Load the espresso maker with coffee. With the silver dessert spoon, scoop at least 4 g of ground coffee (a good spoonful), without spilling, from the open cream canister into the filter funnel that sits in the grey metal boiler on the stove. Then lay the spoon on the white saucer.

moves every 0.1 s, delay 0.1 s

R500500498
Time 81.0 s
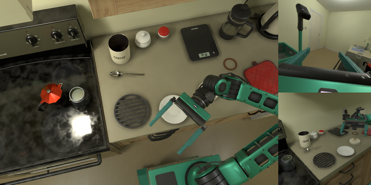C571 R521688276429507430429498571128e665694292

hold
R501498499
R502497499501501500500
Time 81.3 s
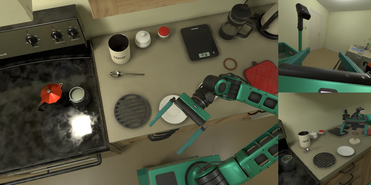C571 R521688276429507430429498571128e665694292

R503496498502501500500
R504495497503502501500
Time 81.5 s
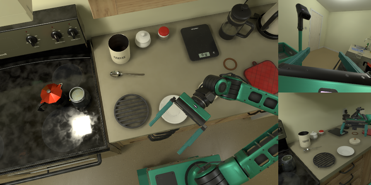C571 R522688276429507430430498571128e665694292

R505495498504502501500
R506494498505503501500e501494493
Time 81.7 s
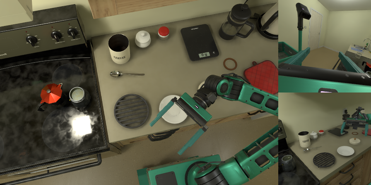C571 R522687276428508431430496572128e666693290

R506493497505503500500e501491490
R506492496506504500500e502490487
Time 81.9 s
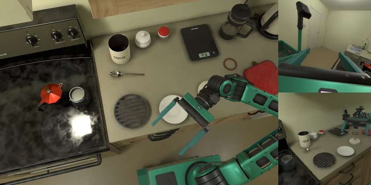C571 R523686276427510432432493573128e667692287

R507492496506504501500e502490486
R507491495507504501500e502489484
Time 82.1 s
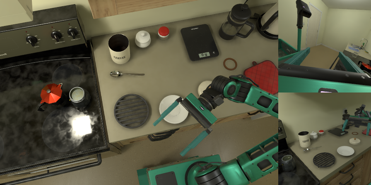C571 R525685275425513435434491574128e668689282

R507492495507504500500e501487482
R507491494508505500500e500485479
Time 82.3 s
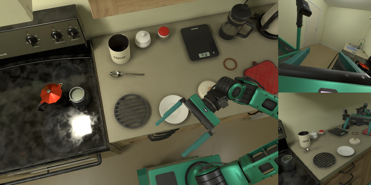C571 R526684274423515438436487576128e670686276

R506492494509505499500e499484477
R506492493510505499500e498483475
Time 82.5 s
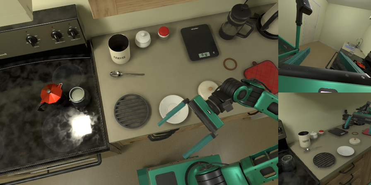C571 R527682274421519441439483577128e671683269

R505493492510505499500e496481474
R505494491510505498500e494480472
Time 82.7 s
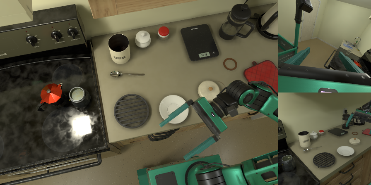C571 R528681273419524446441478578128e671679262

R503496491509505497500e491478471
R501496492510505497500e488477471
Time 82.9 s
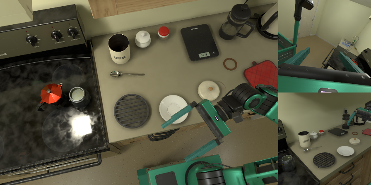C571 R529680271418528451444473578128e671675253

R500497492510505497500e485476470
R499499492510505496500e481475470
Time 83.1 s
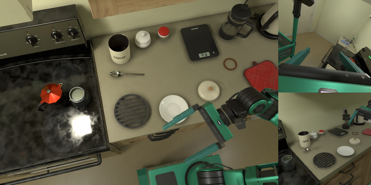C571 R529679270417533456446469578128e669671245

R497501493509505495500e478474470
R496502493509504494500e475473472
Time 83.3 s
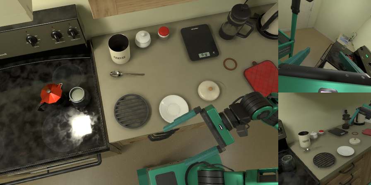C571 R529679268416539462448465578128e666667236

R495504494509504493500e472473474
R494506495509504493500e468472474
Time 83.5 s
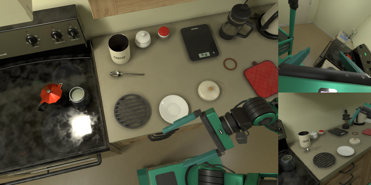C571 R528680267417545467449462577128e662663227

R493508497508504493500e465472476
R492509498507503492500e462472480
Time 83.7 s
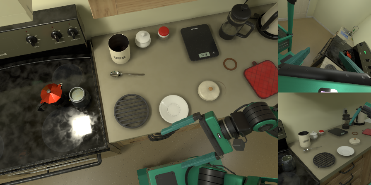C571 R527681267418551472449460576128e657659220

R492510499506503492500e460473483
R491512501505503492500e457473485
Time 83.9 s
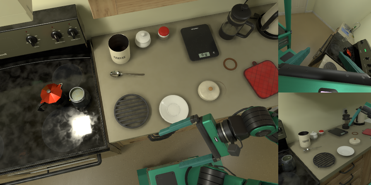C571 R525683267421556477449459575128e651654213

R492514503504503492500e455473488
R492515504504502491500e453474492
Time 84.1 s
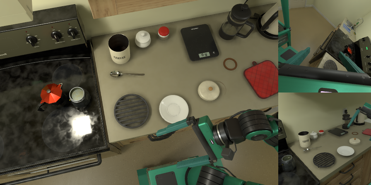C571 R524685267424562481448459575128e644651207

R493515505503502491500e454475496
R493516506502502492500e452476499
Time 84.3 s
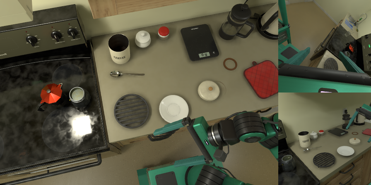C571 R522689268427567484447460575128e637647203

R494517507501502492500e451477503
R495517507501502492500e453478507
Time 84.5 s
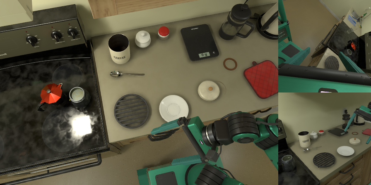C571 R520692270431571487446462575128e629644201

R495517508500502492500e454479511
R497517509499501493500e454480514
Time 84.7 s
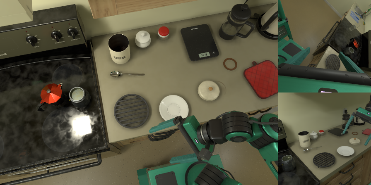C571 R519696271435575488445464575128e621641199

R498517509499501493500e456482518
R499517509498501494500e458483520
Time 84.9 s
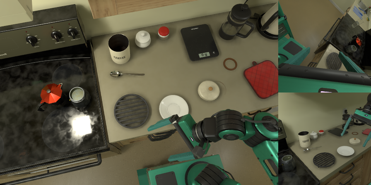C571 R519700273439578488444468576128e614638199

R499516508498501495500e461485522
R500515509497501495500e463486524
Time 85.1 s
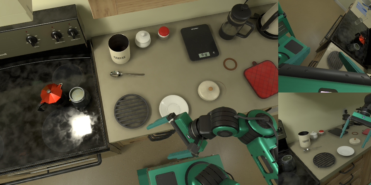C571 R518703275442581488443471577128e608636200

R501514508497501495500e466487526
R501513508497501496500e469488528
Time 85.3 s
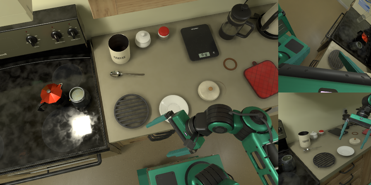C571 R518707277445582486443475578128e602634202

R502512507497500497500e472490528
R502511507497500497500e475491529
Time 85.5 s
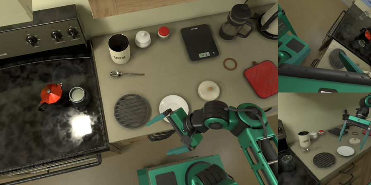C571 R518710279447584485442478579128e597633204

R502511506497500497500e477492529
R502509505498500497500e480493528
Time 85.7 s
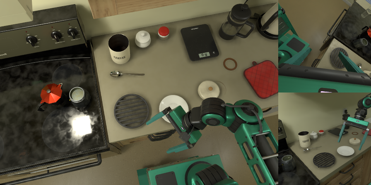C571 R519712281449584483442481579128e593632207

R503508505498501498500e483494527
R503507504498501499500e485494527
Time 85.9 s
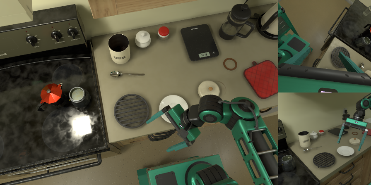C571 R519714283451585481442484580128e590631209

R503506504498500499500e486495528
R502505503498500499500e488495527
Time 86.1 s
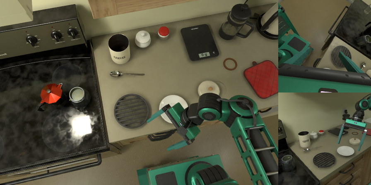C571 R520716284451585480442486580128e588630211

R502504502498500499500e490496526
R502503501e492496524
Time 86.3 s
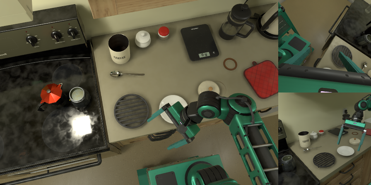C571 R520717285452585479442487580128e586630213

R502502501499500500500e493497522
hold
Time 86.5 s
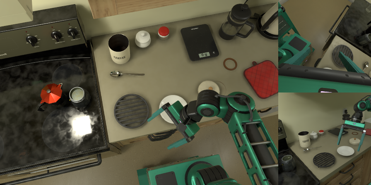C571 R521718285452585478442488580128e585630215

hold
hold
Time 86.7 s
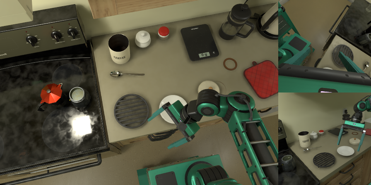C571 R521719285452585477442489581128e585629215

hold
hold
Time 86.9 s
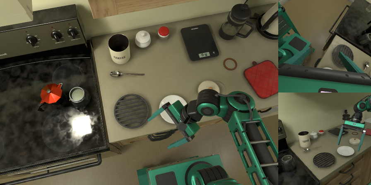C571 R521719285452585477442489581128e585629215

hold
R500498498
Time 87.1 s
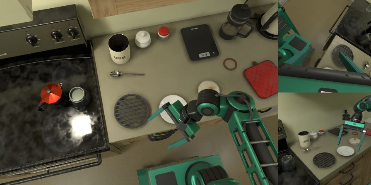C571 R521719285452585477442489581128e585629215

hold
hold
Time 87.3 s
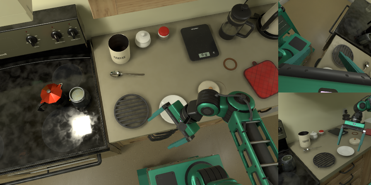C571 R521719285452585477442489581128e585629215

hold
R498500506499502501496
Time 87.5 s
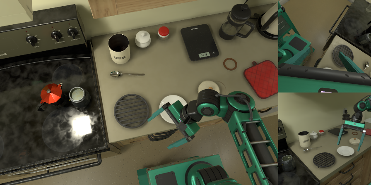C571 R521719285452585477442489581128e585629215

R495501516498504503483
R490504532497506506500
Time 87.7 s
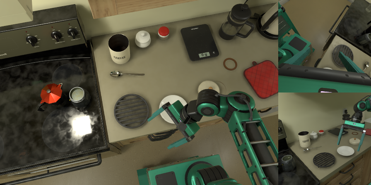C571 R520719286452585477443489581128e585629216

R487505544496508509472
R485507553495510511500
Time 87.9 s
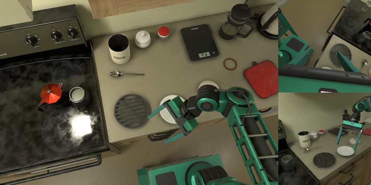C571 R519719292448582478446489583111e584629222

R484507554494511512488
R483508555494511512500
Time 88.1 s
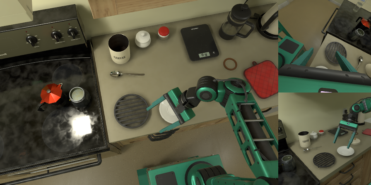C571 R516721303441578478453488587098e582628234

R484509555495511512487
R485510554495511512500
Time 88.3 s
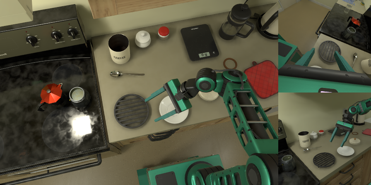C571 R512723314433572479460489591086e580629247

R484511553495511513488
R484514554494511513500e500525575
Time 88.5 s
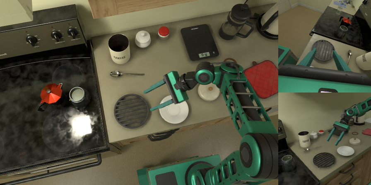C571 R509725325426565482468489594073e579631259

R484514552494511513488e511529572
R485515552495511514500e519532569
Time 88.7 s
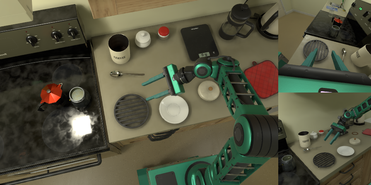C571 R506728337420558485476491597061e579635271

R486515552495511514488e522536567
R487516551495511513500e523540564
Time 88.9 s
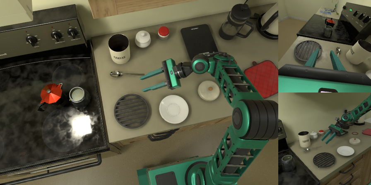C571 R503731348414550489484494598049e583640283

R487515549495510513497e522542560
R490510537496508511500e515537548
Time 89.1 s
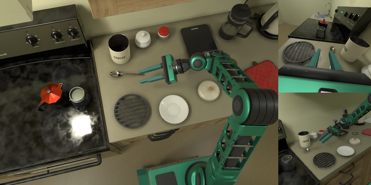C571 R500735358409541493491497600037e587647294

R493506525498506507500e508529535
R496501510
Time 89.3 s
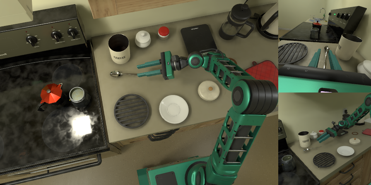C571 R498738367406534497497500600034e591653302

R499500504500502501500
hold
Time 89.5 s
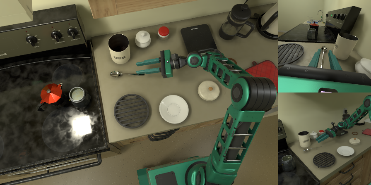C571 R497738370405532499499500600034e592655304

hold
R498506497
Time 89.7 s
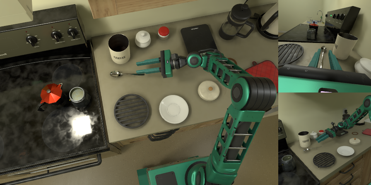C571 R497738370405531500500500600034e592655304

R496514497
R494523496500501501500
